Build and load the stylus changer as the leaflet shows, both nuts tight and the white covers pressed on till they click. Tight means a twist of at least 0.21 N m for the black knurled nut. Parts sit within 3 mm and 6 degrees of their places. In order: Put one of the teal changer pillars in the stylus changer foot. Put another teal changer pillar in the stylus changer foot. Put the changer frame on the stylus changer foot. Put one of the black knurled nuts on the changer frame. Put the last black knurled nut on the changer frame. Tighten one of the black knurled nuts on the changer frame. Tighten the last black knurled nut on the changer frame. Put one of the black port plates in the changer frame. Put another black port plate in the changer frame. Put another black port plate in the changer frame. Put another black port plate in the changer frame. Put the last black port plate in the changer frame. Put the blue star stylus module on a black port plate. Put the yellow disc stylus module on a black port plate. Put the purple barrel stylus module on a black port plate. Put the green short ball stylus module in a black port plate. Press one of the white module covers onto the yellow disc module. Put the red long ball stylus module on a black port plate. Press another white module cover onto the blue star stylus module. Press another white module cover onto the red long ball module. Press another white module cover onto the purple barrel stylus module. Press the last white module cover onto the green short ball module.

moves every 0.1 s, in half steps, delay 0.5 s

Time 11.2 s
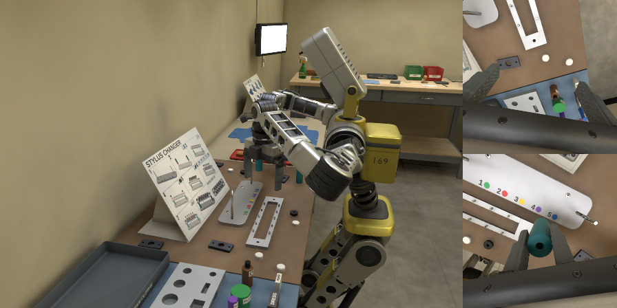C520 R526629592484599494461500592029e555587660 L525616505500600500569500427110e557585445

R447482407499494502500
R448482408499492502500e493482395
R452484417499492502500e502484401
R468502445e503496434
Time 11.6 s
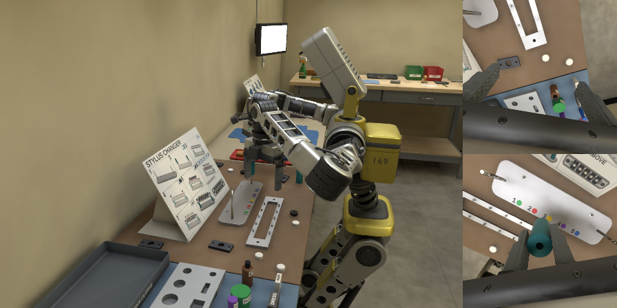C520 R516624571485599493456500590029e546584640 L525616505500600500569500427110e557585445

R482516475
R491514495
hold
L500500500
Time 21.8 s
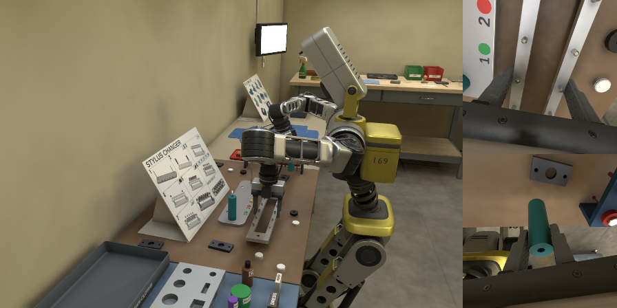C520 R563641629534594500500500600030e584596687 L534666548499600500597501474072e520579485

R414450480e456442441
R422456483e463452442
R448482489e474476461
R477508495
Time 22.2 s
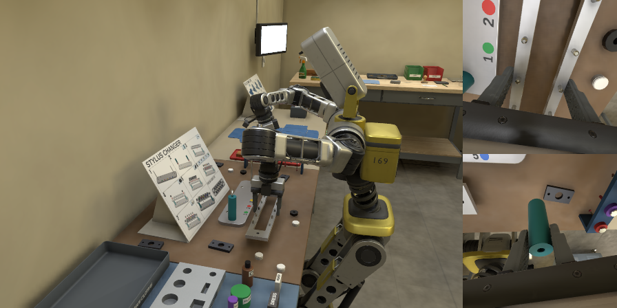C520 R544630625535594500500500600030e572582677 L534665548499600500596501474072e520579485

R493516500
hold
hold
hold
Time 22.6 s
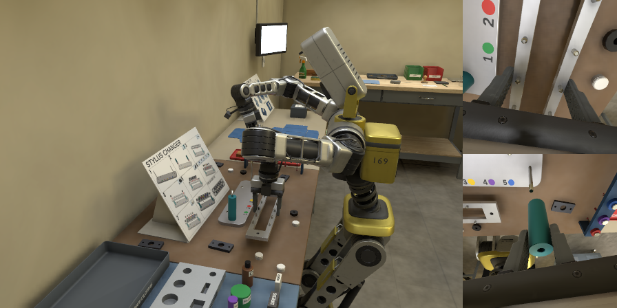C520 R526621621534594500500500600030e563573666 L534665548499600500596501474072e520579485

hold
hold
R502510501
R502522501
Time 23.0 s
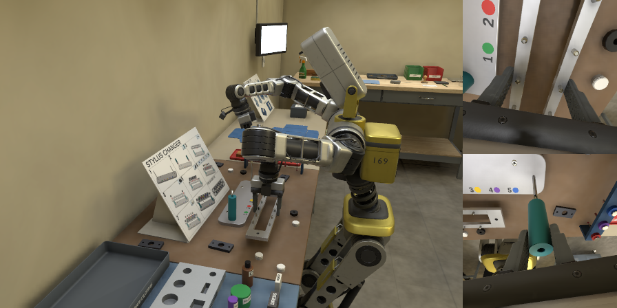C520 R524623621534594500500500600030e563574665 L534665548499600500596501474072e520579485

R502526501
R500524500
R500514500
hold
hold
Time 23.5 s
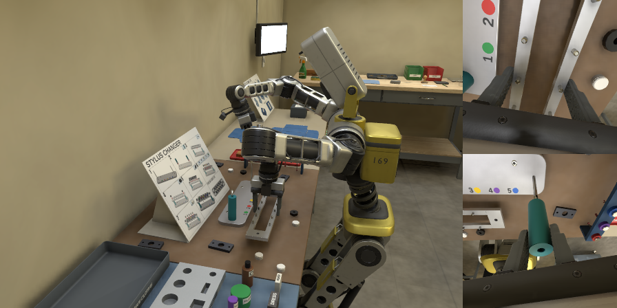C520 R525625621534594500500500600030e563575666 L534665548499600500596501474072e520579485

R500510500
R500518500
R500518500
R499512502
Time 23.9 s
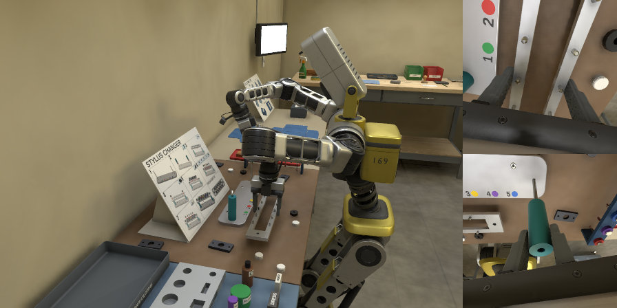C520 R525628621534594500500500600030e562576666 L534665548499600500596501474072e520579485

R500506500
R501504498
R503506499 L500498500
R503506502
R502510501
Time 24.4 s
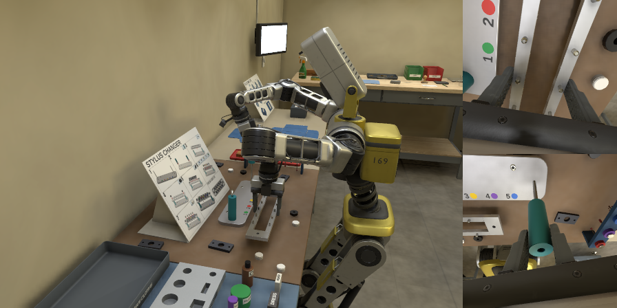C520 R524632621534594500500500600030e562578667 L534665548499600500596501474072e520579485

R500514500
hold
hold
R502504501
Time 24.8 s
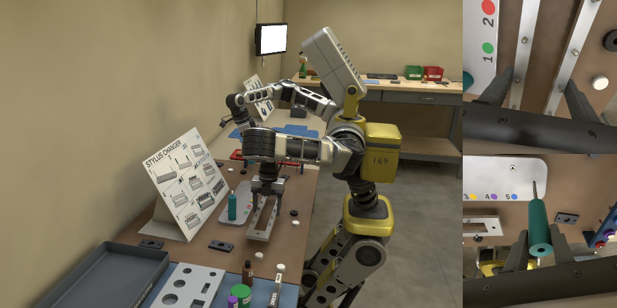C520 R525632621534594500500500600030e562578667 L534665548499600500596501474072e520579485

R502496501
R502494501
R500496500
R500502500
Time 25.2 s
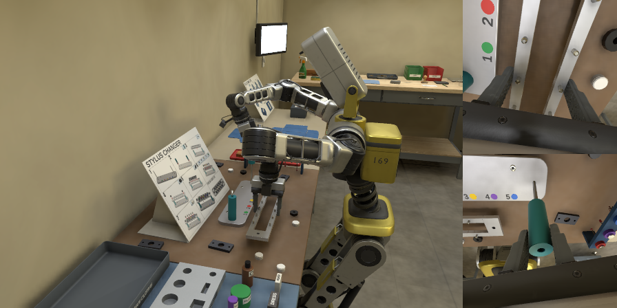C520 R524632621534594500500500600030e562578667 L534665548499600500596501474072e520579485

R498506499
R501506498
hold
R503506499
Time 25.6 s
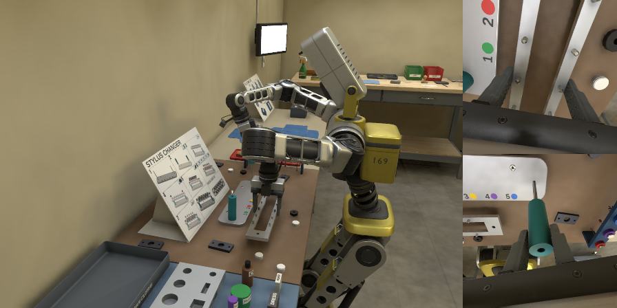C520 R525631621534594500500500600030e562578667 L534665548499600500596501474072e520579485

R503506502
R502510501
R500512500
R500514500
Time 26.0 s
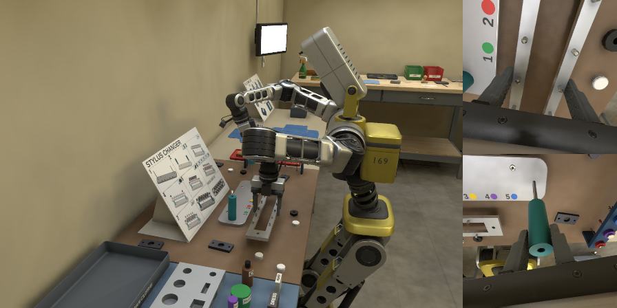C520 R525632621534594500500500600030e562578667 L534665548499600500596501474072e520579485

hold
hold
R502504501e503492499
R503496499e503490499
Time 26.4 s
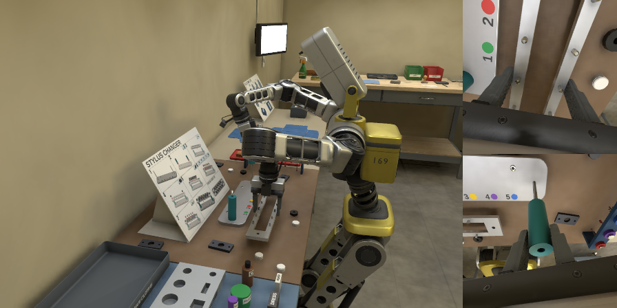C520 R525632621534594500500500600030e562578667 L534665548499600500596501474072e520579485

R503494499
R500496500
R497502501
R497506501
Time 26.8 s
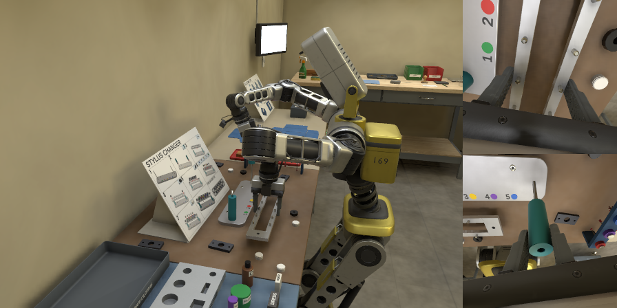C520 R525632621534594500500500600030e562578667 L534665548499600500596501474072e520579485

R501506498
hold
R503506499
R503506502
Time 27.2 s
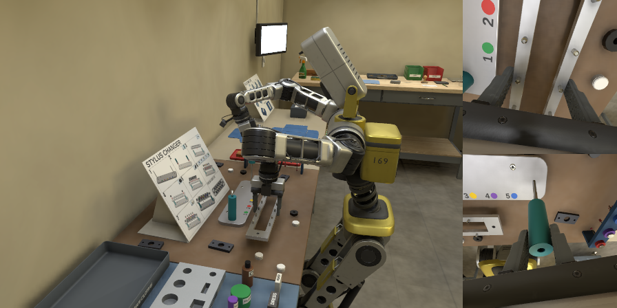C520 R525631621534594500500500600030e562577667 L534665548499600500596501474072e520579485

R502510501
R500512500
R501514498
hold
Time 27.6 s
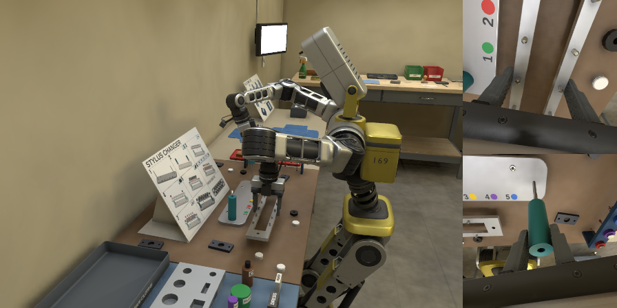C520 R525632621534594500500500600030e562577667 L534665548499600500596501474072e520579485

hold
R502504501
R502496501
R503494499
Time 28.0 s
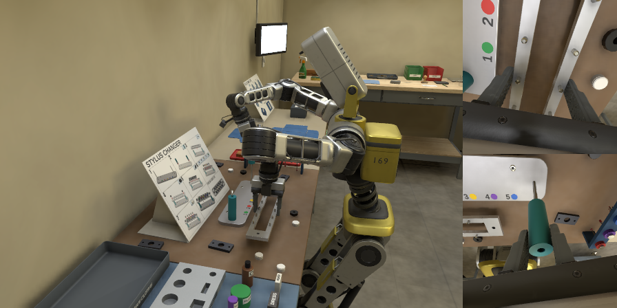C520 R525632621534594500500500600030e562578666 L534665548499600500596501474072e520579485

R501496498
R498502499
R497508501
R500506500
R503504499
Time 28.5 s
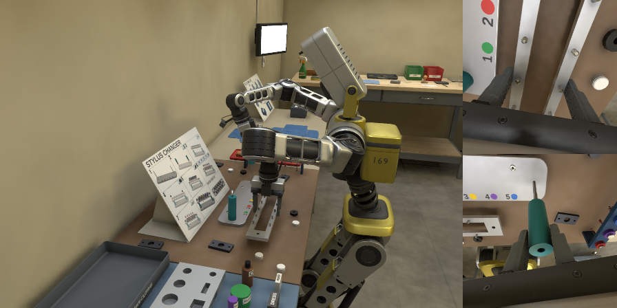C520 R525631621534594500500500600030e562578667 L534665548499600500596500474072e520579485

R503506499
R503506502
R502510501
R502512501
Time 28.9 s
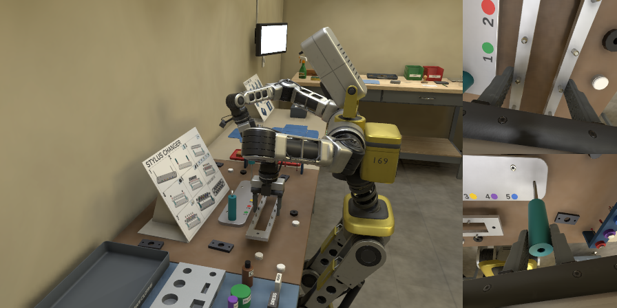C520 R524632621534594500500500600030e562578666 L534665548499600500596501474072e520579485

R500514500
hold
R502514501
hold
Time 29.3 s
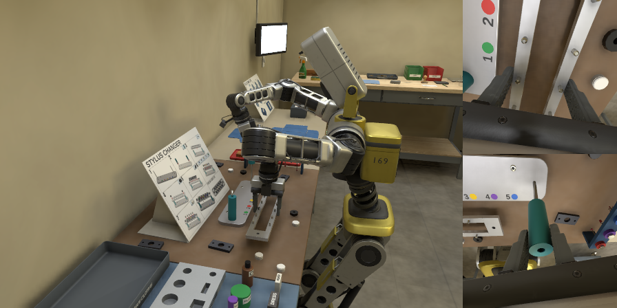C520 R525632621533594500500500600030e562578667 L534665548499600500597501474072e520579485

R502512501
R502504501
R502496501
R502494501
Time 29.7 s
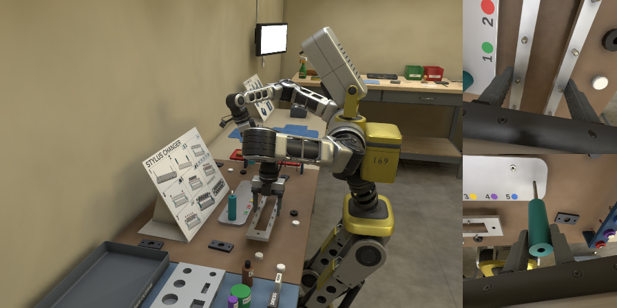C520 R525632621534594500500500600030e562578666 L534665548499600500596501474072e520579485

R500496500
R500502500
R498508499
R501506498
R502502497
R503500499
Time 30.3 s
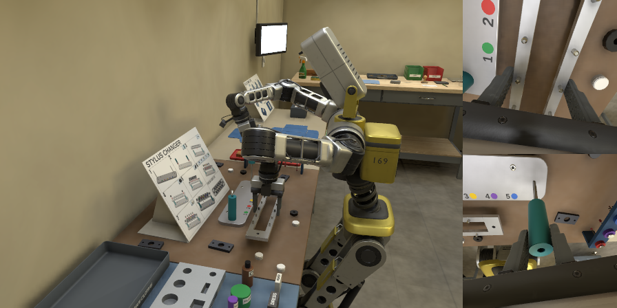C520 R525631621534594500500500600030e562578667 L534665548499600500596501474072e520579485

R503500502
R501504503
R500506500
hold
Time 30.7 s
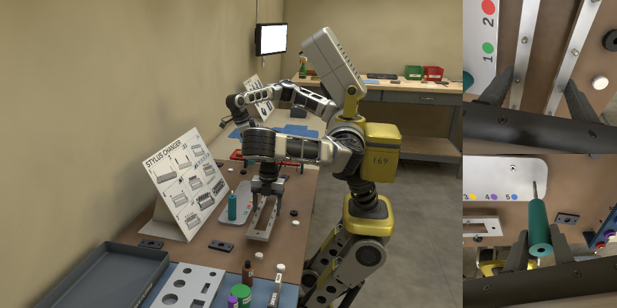C520 R525632621534594500500500600030e562578667 L534665548499600500596501474072e520579485

R498502499
hold
R500500500
hold
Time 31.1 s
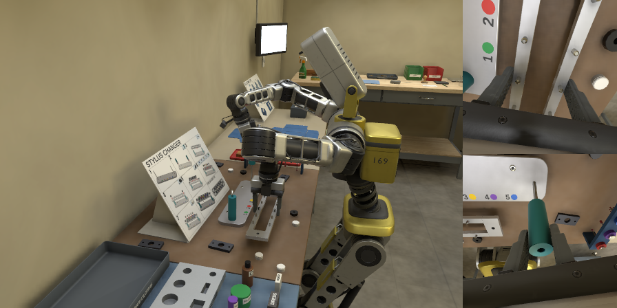C520 R525633621534594500500500600030e562579667 L534665548499600500596501474072e520579485

hold
hold
R503498499
hold
